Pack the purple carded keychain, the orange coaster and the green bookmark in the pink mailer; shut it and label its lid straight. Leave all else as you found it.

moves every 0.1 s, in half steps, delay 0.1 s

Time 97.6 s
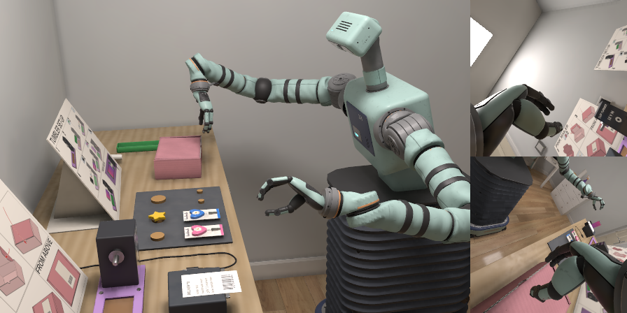C522 R471641680482598508536515408049t513508605i518570605m503571605e524624731 L515629497409536480540590482024t513479604i517442605m504442605e633650515

L506528456515484509500
L503514478508490506500
hold
L504498502500498500500
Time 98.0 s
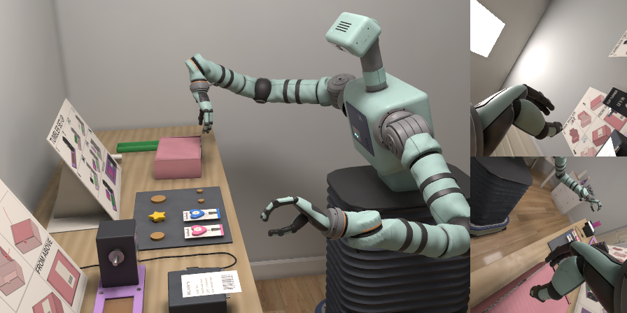C522 R471642680482598508536515408049t513508605i518570605m503571605e524624731 L516634488409533474536593493024t513479604i517442605m504442605e630661520

L502496502
hold
L500500500
L496522492
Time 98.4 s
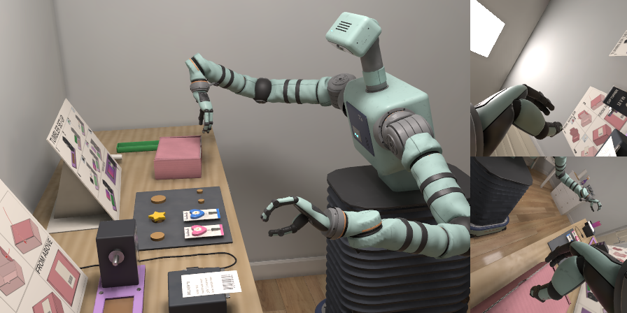C522 R471642680482598508536515408049t513508605i518570605m503571605e524624731 L516634488409533474536593493024t513479604i517442605m504442605e630661520

L491546482
L485564475
L480574471
L470574472
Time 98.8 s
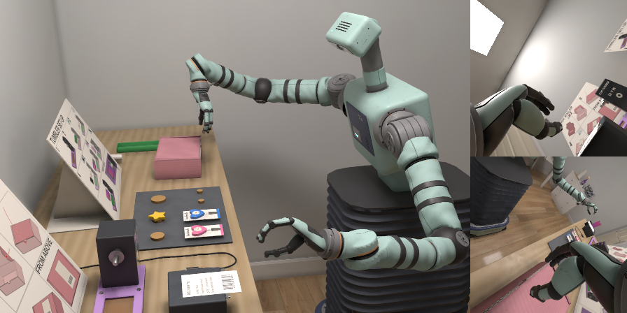C522 R471642680482598508536515408049t513508605i518570605m503571605e524624731 L513646483409533474536593493024t513479604i517442605m504442605e624670525

L463564474
L457542480
L453518489
L462504494
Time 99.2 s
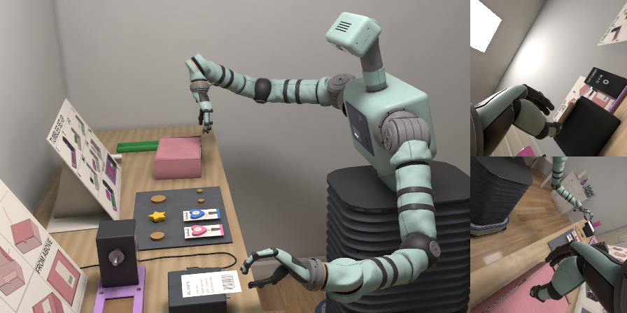C522 R471642680482598509536515408049t513508605i518570605m503571605e524624731 L504658478409533474535593493024t513479604i517442605m504442605e609677531

L474496497
L488494499
hold
L502496502
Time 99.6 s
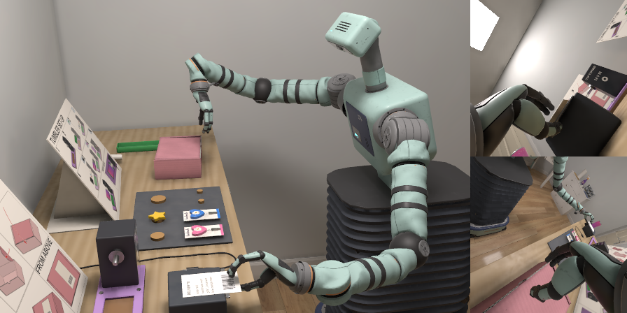C522 R471642680482598508536515408049t513508605i518570605m503571605e524624731 L498659477409533474536593493024t513479604i517442605m504442605e603676530

hold
Lt500497500i500503500m500502500
Lt500495500i500505500m500504500
Li500505500m500504500
Lt500496500i500505500m500504500
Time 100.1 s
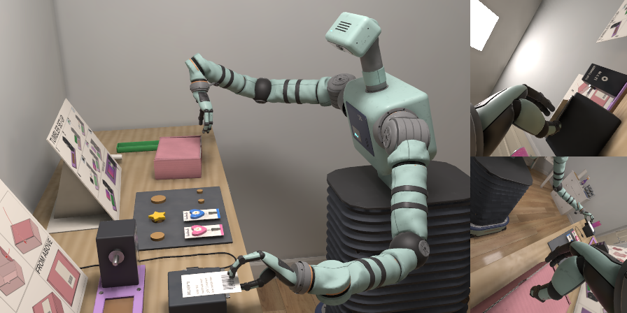C522 R471642680482598508536515408049t513508605i518570605m503571605e524624731 L498659477409533474536593493018t513475604i517446605m504445605e603676530

Lt500496500i500505500m500504500
Lt500496500i500505500m500504500
Lt500496500i500506500m500504500
Lt500496500i500506500m500504500
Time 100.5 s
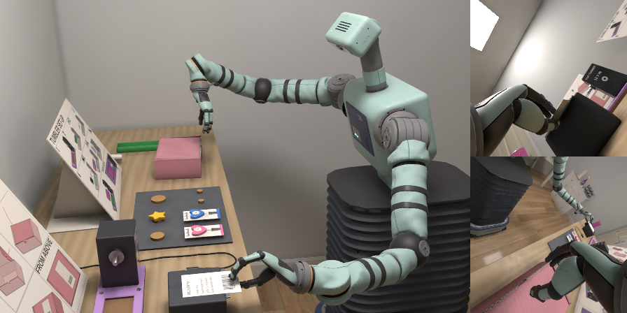C522 R471642680482598508536515408049t513508605i518570605m503571605e524624731 L498659477409533474536593493008t513471604i517451606m504450605e603676530

Lt500496500i500506500m500505500
Lt500496500m500505500
Lt500498500i500501499m500505500
Lt500493497i500507497m500501499
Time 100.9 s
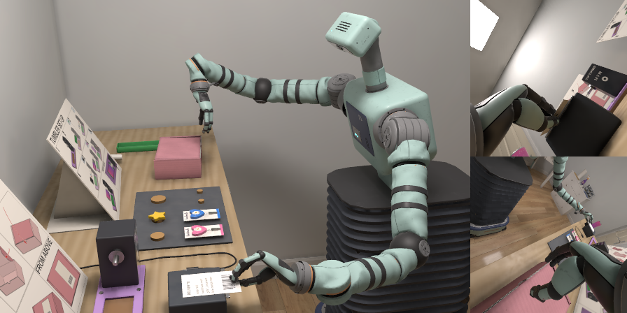C522 R471642680482598508536515408049t513508605i518570605m503571605e524624731 L499659477409533474536593493000t513468605i518456606m504455605e603676530

Lt502478490i499517493m500505497
Lt504467481i497525487m500509494
Lt505466478i497528483m501510494
Lt505466478i498529483
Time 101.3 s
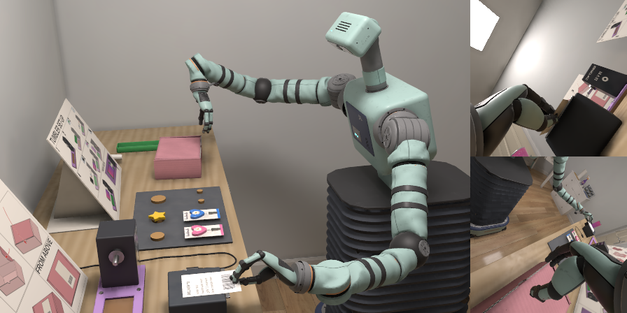C522 R471642680482598508536515408049t513508605i518570605m503571605e524624731 L498658477409533474536593493000t513465604i517457606m502458603e603676530

Li497528483
hold
L502498502
hold
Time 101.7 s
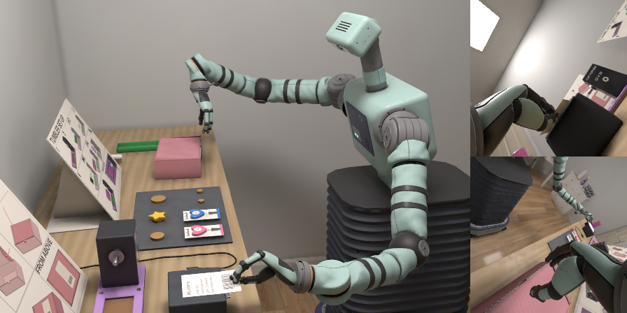C522 R471642680482598508536515408049t513508605i518570605m503571605e524624731 L498658477409533474535593493000t513465604i518457606m502459603e602676530

hold
hold
L502498502
hold
L502496502
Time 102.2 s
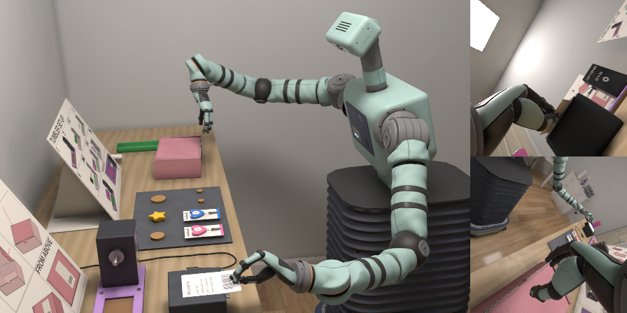C522 R471642680482598508536515408049t513508605i518570605m503571605e524624731 L498658477409533474535593493000t513465604i518457606m502459603e602676530

L502482502
L502464502
L502440504e507476478
L504422508e512464469
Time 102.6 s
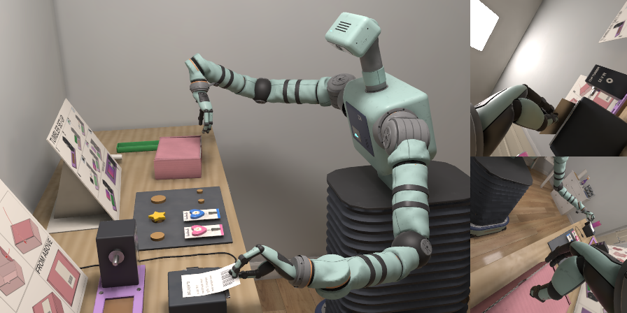C522 R471642680482598508536515408049t513508605i518570605m503571605e524624731 L498654477409533474536593494000t513464603i518457606m502458603e603674528

L499412524e522454461
L490414545500502498500e527440452
L482436571500508492500t504467479i497528483m503510494
L477458589497516486500
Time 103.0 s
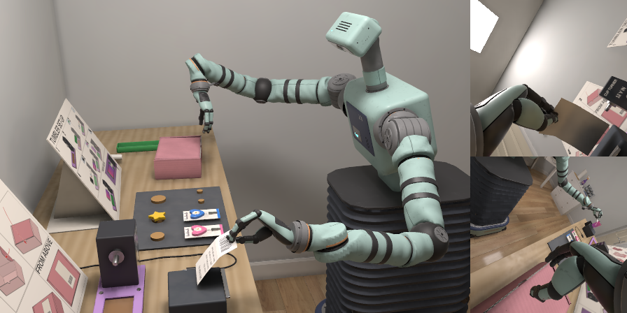C522 R471642680482598508536515408049t513508605i518570605m503571605e524624731 L497636484410535475537593493000t513464603i518457606m502458604e609664520

L475476598499518484500
L476484602499516484500
L476486602499514486500
L476486602499514486500
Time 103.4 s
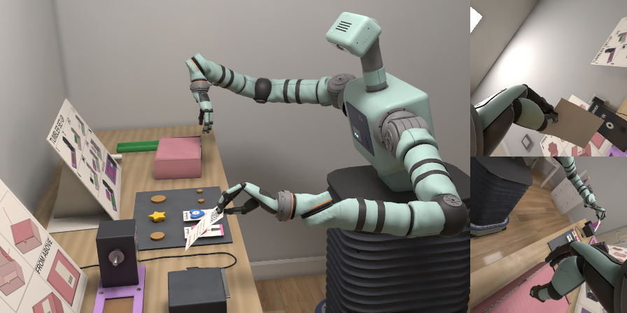C522 R471642680482598509536515408049t513508605i518570605m503571605e524624731 L491632505412545485546588487000t513464603i518458606m502458604e614642510

L476486602497514486500
L476484602497514486500
L478484601499514486500
L479484599499514484500
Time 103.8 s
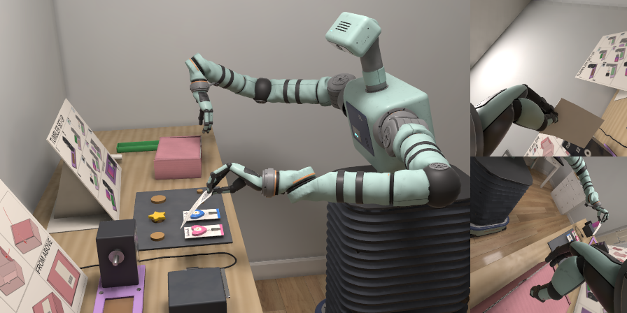C522 R471642680482598509536515408049t513508605i518570605m503571605e524624731 L484631528416553492554582482000t513464603i518458606m502458604e606622507

L480484601499516484500
L482484603499516486500
L486486607499516486500t503468479i497528482m502511493
L488488609499516486500e437484516
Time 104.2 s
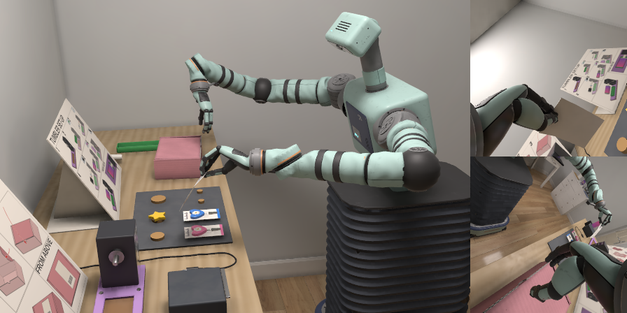C522 R471642680482598509536515408049t513508605i518570605m503571605e524624731 L480629549422562500561576476000t513464603i518458606m502458604e596614509

L492490607499514488500
L496494606500510494500t503468480i497527483m500510495
L500498608500502502500
L504500608501494512500m500511494
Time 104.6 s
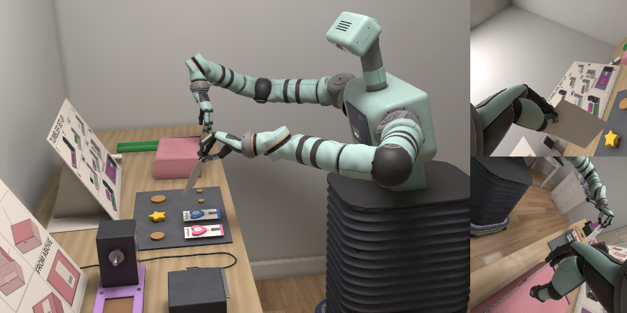C522 R471642680482598508536515408049t513508605i518570605m503571605e524624731 L478629573426567506563571470000t512464603i518458605m503457605e582613513

L508502608501490516500m503513491e416566543
L512502608503488518500e413570557
L516504607503488520500t505468480m500513492e414574573
L518506605501488518500e421578585
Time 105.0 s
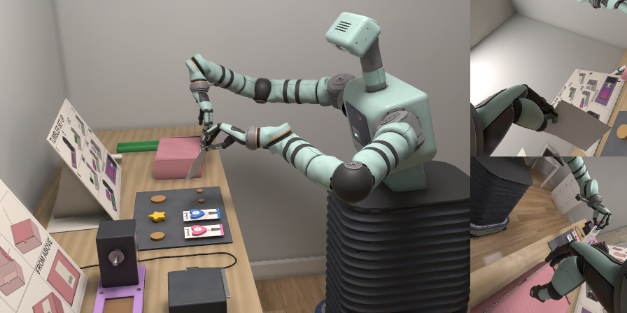C522 R471642680482598508536515408049t513508605i518570605m503571605e524624731 L480630597419559501557579476000t512464603i518458605m503456605e565626522

L522508603501486518500e429578596
L524508603503486518500e440574605
L526508603503488518500e450568613
L526510603501488518500e462560616
